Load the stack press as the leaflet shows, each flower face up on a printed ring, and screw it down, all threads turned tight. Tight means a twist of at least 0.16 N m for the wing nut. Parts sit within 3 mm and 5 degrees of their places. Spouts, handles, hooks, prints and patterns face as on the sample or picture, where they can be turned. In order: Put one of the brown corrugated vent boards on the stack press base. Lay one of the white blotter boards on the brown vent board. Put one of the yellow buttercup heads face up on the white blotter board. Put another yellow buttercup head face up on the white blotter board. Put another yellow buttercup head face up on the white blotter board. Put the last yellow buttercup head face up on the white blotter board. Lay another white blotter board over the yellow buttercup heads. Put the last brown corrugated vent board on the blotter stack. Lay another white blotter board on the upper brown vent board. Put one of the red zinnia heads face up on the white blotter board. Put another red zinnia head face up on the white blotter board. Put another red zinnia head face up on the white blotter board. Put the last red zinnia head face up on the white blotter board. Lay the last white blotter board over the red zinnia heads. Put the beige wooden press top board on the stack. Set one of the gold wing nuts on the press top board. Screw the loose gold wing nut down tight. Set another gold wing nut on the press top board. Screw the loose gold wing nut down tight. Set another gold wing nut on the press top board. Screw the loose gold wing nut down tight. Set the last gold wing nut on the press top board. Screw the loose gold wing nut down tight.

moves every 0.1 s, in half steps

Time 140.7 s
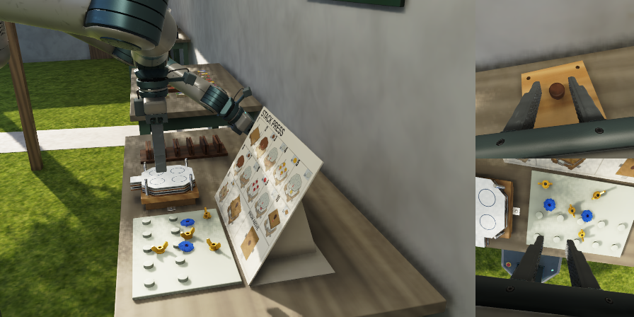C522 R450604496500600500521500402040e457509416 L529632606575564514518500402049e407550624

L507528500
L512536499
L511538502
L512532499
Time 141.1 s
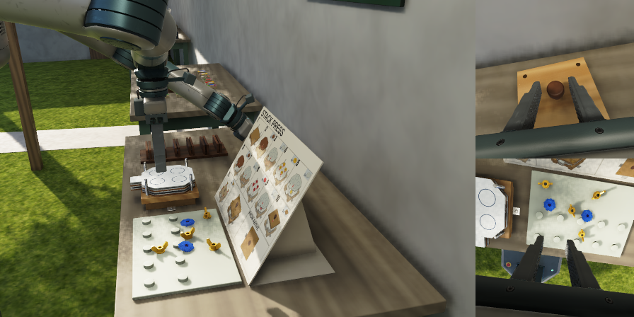C522 R450604496500600500521500402040e457509416 L531638606575564514518500402049e409554618

L507522500
L503512501
hold
L498500501
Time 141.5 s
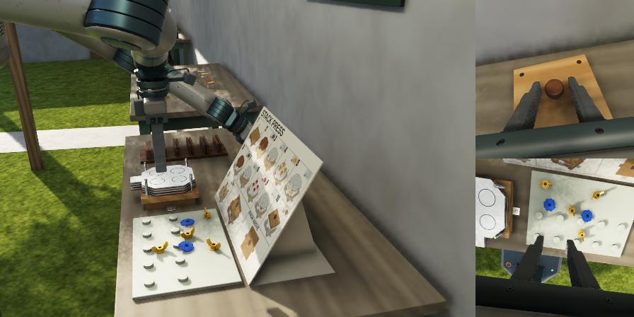C522 R450604496500600500521500402040e457509416 L533642606575564514518500402049e410555614

hold
hold
hold
L497496499500500500493
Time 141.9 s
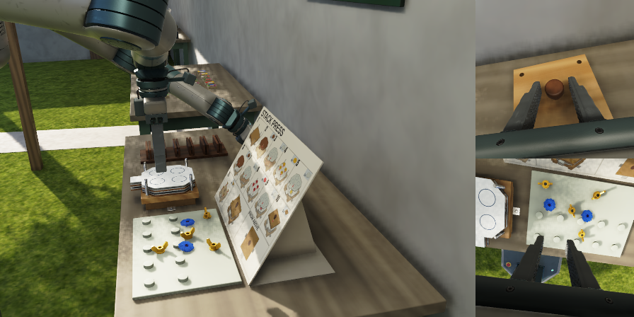C522 R450604496500600500521500402040e457509416 L533642606575564514518500402049e410555614

hold
hold
L496498501500500500493
hold
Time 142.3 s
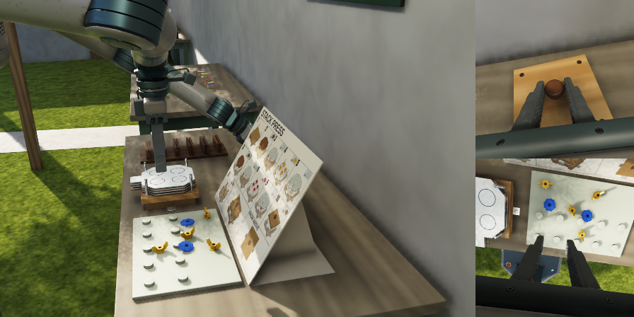C522 R450604496500600500521500402040e457509416 L533642606575564514518500402035e410555614

L496498501500500500493
hold
L496498498500500500493
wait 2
L496496498500500500504
L496488498
L493478497
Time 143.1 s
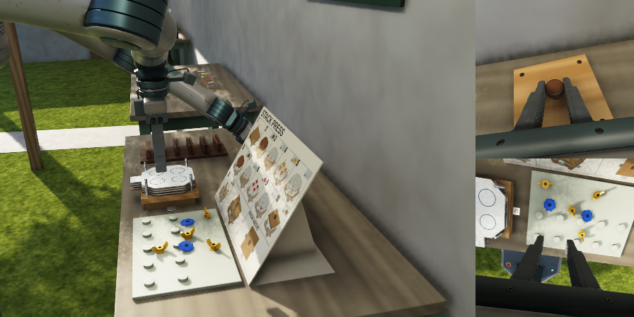C522 R450604496500600500521500402040e457509416 L533642606575564514518500402031e410555614

L482458491
L465444480e482478553
L440436463e470480566
L420438448499502498500e461486567
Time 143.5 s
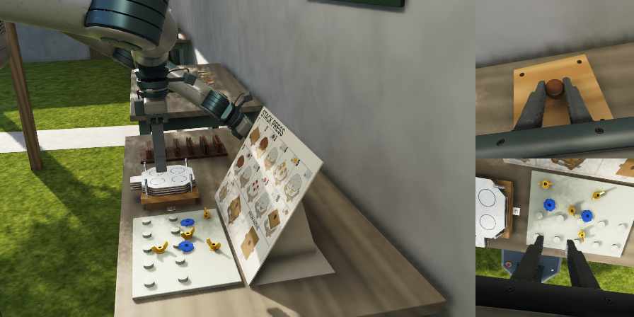C522 R450604496500600500521500402040e457509416 L528634603575565515519500402031e406552623

L406446438499504498500e455496559
L399454435e456502549
L399458435500504500500e459506539
L398462433e463508532
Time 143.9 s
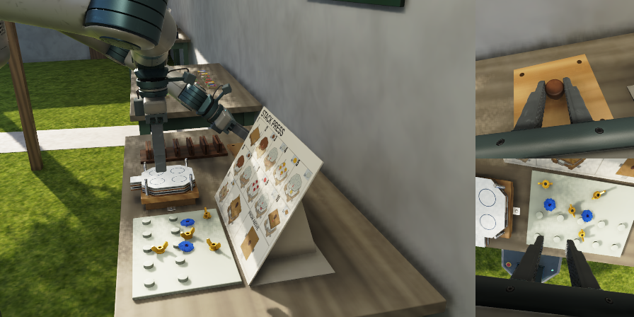C522 R450604496500600500521500402040e457509416 L511626593575564513517500401031e398552633

L398466433500504500500e466510525
L397466432e469512518
L395470433e472514512
L397472432500504500500e474518505
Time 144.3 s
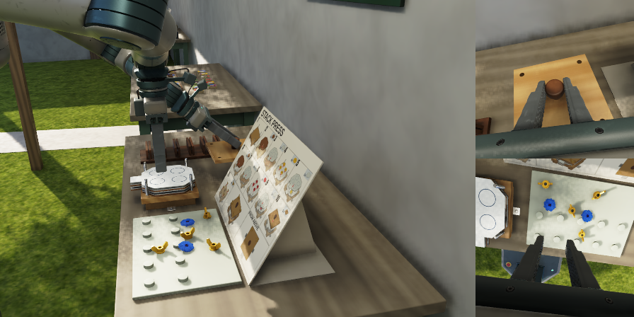C522 R450604496500600500521500402040e457509416 L494620581575565512515500401031e392553638

L397476432e477522501
L397480432500504500500e478526496
L396486430e481532489
L395490428e482536481
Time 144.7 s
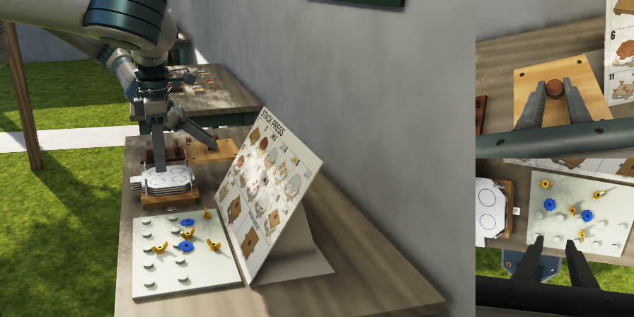C522 R450604496500600500521500402040e457509416 L476617570576565510513500401031e388558637

L393494427501502497500e482542473
L395496426e483546468
L398500426500504500500e484548462
L406502431e485548460
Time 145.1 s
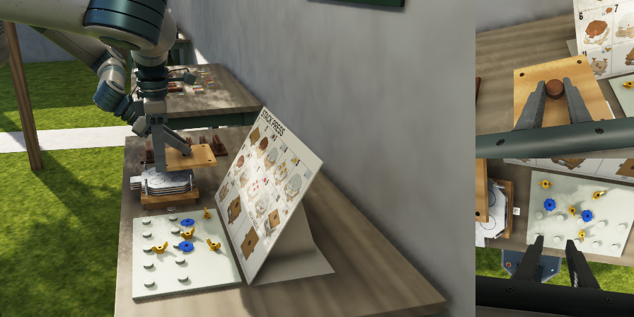C522 R450604496500600500521500402040e457509416 L460617559576564510512500401031e385566632

L423502446e488538465
L446500462e491528472
L469498479e497514485
hold
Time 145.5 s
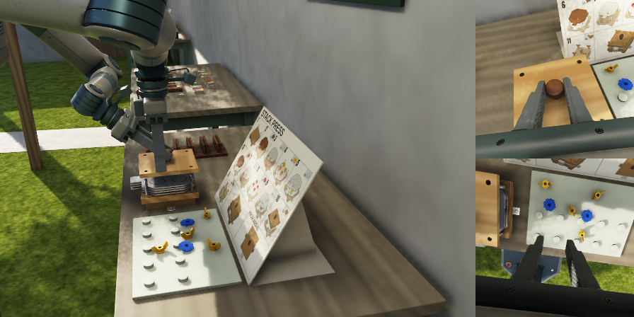C522 R450604496500600500521500402040e457509416 L447617549576565509511500401031e383571627

hold
hold
L497498499
L497502499
L499506498
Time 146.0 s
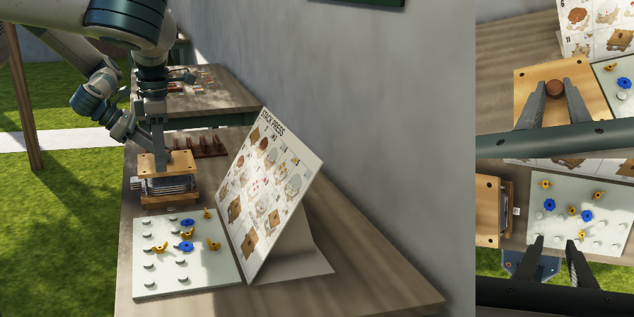C522 R450604496500600500521500402040e457509416 L447617549576565509511500401031e383572627

L499510498
L499514498
L497514499
L497512499
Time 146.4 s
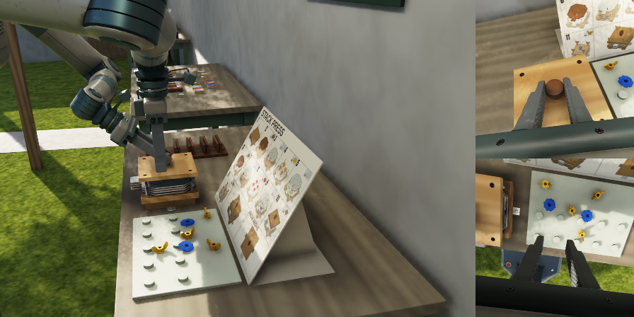C522 R450604496500600500521500402040e457509416 L447620549576564509511500401031e382572626

L497508499
hold
hold
hold
L498502501
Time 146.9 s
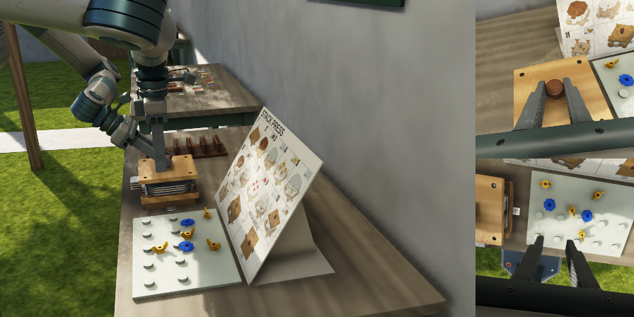C522 R450604496500600500521500402040e457509416 L447621549576565509511500401031e381573626

L498508501
L497516499
L496520501
L497518499
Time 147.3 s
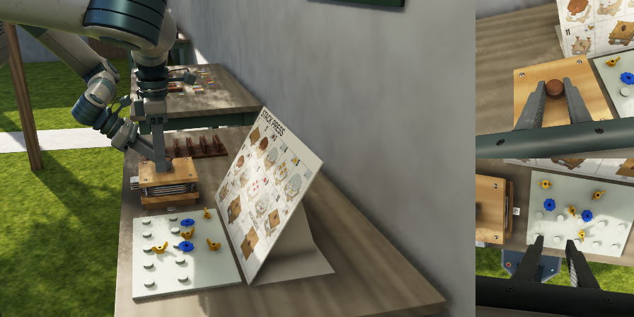C522 R450604496500600500521500402040e457509416 L447624549576565509511500401031e380574626

L497512499e503500498
hold
L497502499502500499519
hold
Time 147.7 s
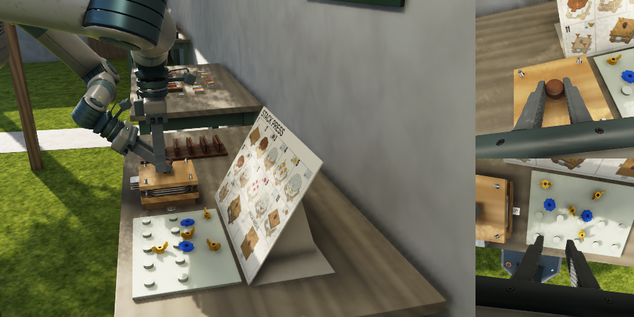C522 R450604496500600500521500402040e457509416 L447626549576564509511500401039e380574626

hold
L498498501
R500500500 L498496501
R505508504 L496488501
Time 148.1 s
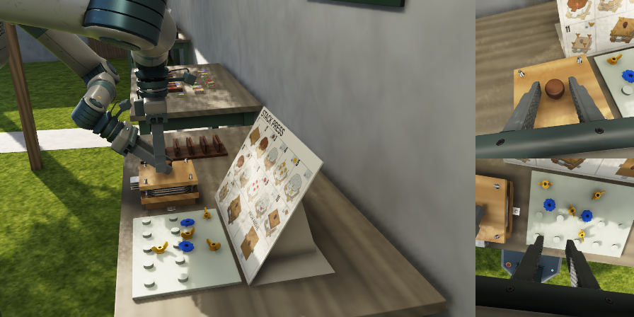C522 R450604496500600500521500402040e457509416 L447626549576564509511501401050e380574625

R514520510500498500510 L489476502
R528540520500496500500 L484456516
R542558530500494500500 L482440534e498472537
R553572537500494500500 L485436560e489456560
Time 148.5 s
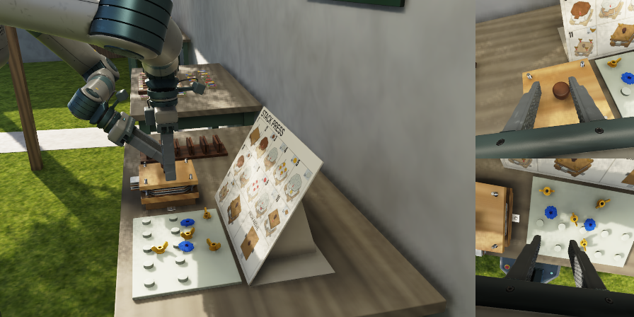C522 R454610499500600500523500403050e458512419 L445620551576564509511501401050e380572628

R558578540499492498500 L489442582e480444578
R559582542499492498500 L492454599e465434591
R559582542501492497500 L496464606e455428595
R558578540502492499500 L496474609e446424592
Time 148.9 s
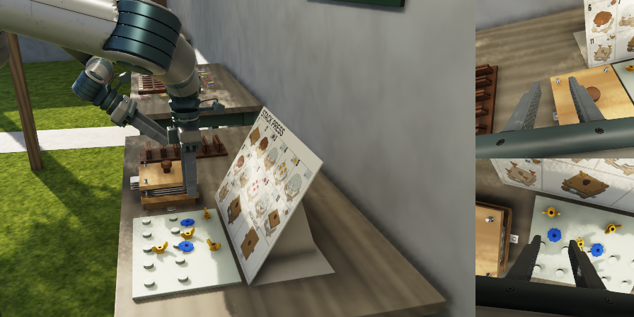C522 R466626507499600499528500404050e459520430 L444611569576564509511501401050e375562643

R555572535502494499500 L497480610e441422588
R543556529502494499500 L497484610e435422582
R531540521 L498486612e433420576
R517520511 L499486611e431420570
